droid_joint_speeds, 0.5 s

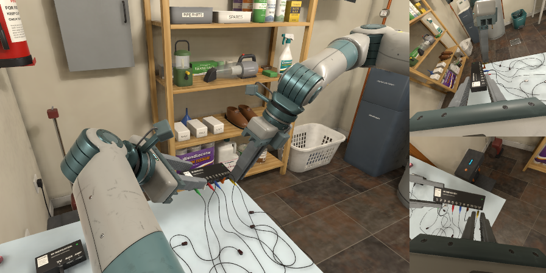R joints 96 58 -103 124 -114 68 97, 605 -277 915, 41 7 -91, -38 -89 -25, 14. L joints 72 0 -58 48 106 -78 88, 692 -191 950, -27 -78 -56, -81 50 -31, 44. Torso joints 665. Camera 516 259 1293, 28 -85 -45, -95 -32 2

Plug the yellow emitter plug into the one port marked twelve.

[0.05, 0.16, -0.10, 0.06, -0.17, -0.30, -1.07, 0.89, 0.00, 0.00, 0.00, 0.00, 0.00, 0.00, 0.00, 0.73, -0.003]
